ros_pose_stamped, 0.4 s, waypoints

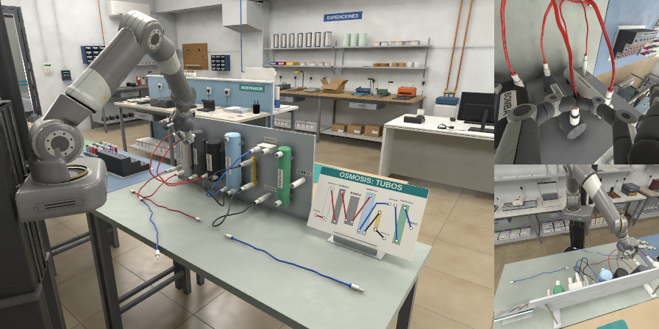R 490 544 290, 3 60 -80, -41 74 54, 0, tips 0 -13 158, 30 124 157, 0 8 161, -30 125 157. Base. Camera 224 -1013 670, 34 89 -31, 93 -36 -1
pose: {position: {x: 0.4901, y: 0.5441, z: 0.2902}, orientation: {x: -0.194, y: 0.929, z: 0.305, w: 0.081}}
gripper: {position: 0.0000}
thumb: {thumb_x: 0.0000, thumb_y: -0.0130, thumb_z: 0.1579}
index: {index_x: 0.0303, index_y: 0.1242, index_z: 0.1569}
middle: {middle_x: 0.0000, middle_y: 0.0083, middle_z: 0.1605}
ring: {ring_x: -0.0303, ring_y: 0.1246, ring_z: 0.1567}
base: {forward: 0.0000, left: 0.0000, turn_left: 0.000}

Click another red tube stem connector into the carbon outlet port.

pose: {position: {x: 0.4903, y: 0.5440, z: 0.2900}, orientation: {x: -0.194, y: 0.929, z: 0.305, w: 0.081}}
gripper: {position: 0.0006}
thumb: {thumb_x: 0.0000, thumb_y: -0.0066, thumb_z: 0.1551}
index: {index_x: 0.0303, index_y: 0.1222, index_z: 0.1588}
middle: {middle_x: 0.0000, middle_y: -0.0020, middle_z: 0.1557}
ring: {ring_x: -0.0303, ring_y: 0.1216, ring_z: 0.1596}
base: {forward: 0.0002, left: 0.0000, turn_left: 0.000}
